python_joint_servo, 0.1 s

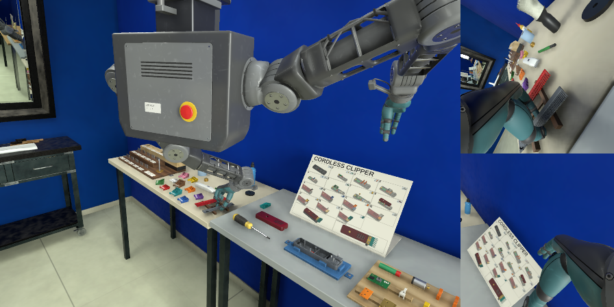R joints 38 126 -49 124 105 -34 9, 392 -509 1337, 0 0 -100, 100 0 0, 96, tips 15 -12 123, 21 106 124, 4 106 125, -13 107 122. L joints 32 -3 -61 44 -3 -98 99, 455 125 878, -35 24 -90, -53 -85 -2, 11, tips 15 -28 124, 15 -65 125, 6 -44 69, -10 -40 61. Torso joints 618. Base. Camera -644 -432 1534, 87 40 -30, 43 -90 3
right.servo_j([0.656, 2.197, -0.862, 2.163, 1.840, -0.588, 0.149])
right.gripper.move(0.096)
right.move_thumb(0.015, -0.012, 0.123)
right.move_index(0.021, 0.106, 0.124)
right.move_middle(0.004, 0.106, 0.125)
right.move_ring(-0.013, 0.107, 0.122)
left.servo_j([0.563, -0.052, -1.066, 0.763, -0.049, -1.707, 1.724])
left.gripper.move(0.011)
left.move_thumb(0.015, -0.028, 0.124)
left.move_index(0.015, -0.065, 0.125)
left.move_middle(0.006, -0.044, 0.069)
left.move_ring(-0.010, -0.040, 0.061)
torso.move(0.618)
base.move(0.000, 0.000, 0.000)

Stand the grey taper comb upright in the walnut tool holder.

right.servo_j([0.655, 2.197, -0.863, 2.163, 1.839, -0.586, 0.149])
left.servo_j([0.572, -0.042, -1.090, 0.769, -0.021, -1.709, 1.734])
left.gripper.move(0.000)
left.move_thumb(0.016, -0.036, 0.122)
left.move_index(0.016, -0.057, 0.123)
left.move_middle(0.006, -0.044, 0.068)
left.move_ring(-0.010, -0.040, 0.059)
